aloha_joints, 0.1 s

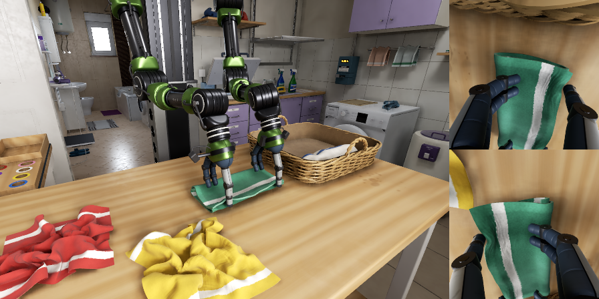R joints -11 19 75 -4 -66 -172, 593 -124 925, -22 -1 -98, -97 -6 22, 73, tips 0 -75 146, 12 15 147, -12 16 147. L joints -19 20 74 -12 -68 -154, 581 61 925, -22 -2 -97, 97 9 -22, 73, tips 0 75 145, 12 -14 146, -12 -16 146. Torso joints 777. Base. Camera 1112 -398 1263, -80 47 -36, 51 86 0
[-0.326, 0.341, 1.284, -0.202, -1.192, -2.685, 0.58, 0.000, 0.075, 0.145, 0.012, -0.014, 0.146, -0.012, -0.016, 0.146, -0.193, 0.324, 1.309, -0.064, -1.156, -3.002, 0.58, 0.000, -0.075, 0.146, 0.012, 0.015, 0.147, -0.012, 0.016, 0.147, 0.777, 0.000, 0.000, 0.000]

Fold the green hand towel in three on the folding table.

[-0.330, 0.329, 1.300, -0.203, -1.197, -2.681, 0.58, 0.000, 0.075, 0.145, 0.012, -0.015, 0.146, -0.012, -0.016, 0.147, -0.194, 0.306, 1.336, -0.065, -1.166, -3.001, 0.58, 0.000, -0.074, 0.146, 0.012, 0.016, 0.147, -0.012, 0.016, 0.147, 0.777, 0.000, 0.000, 0.000]
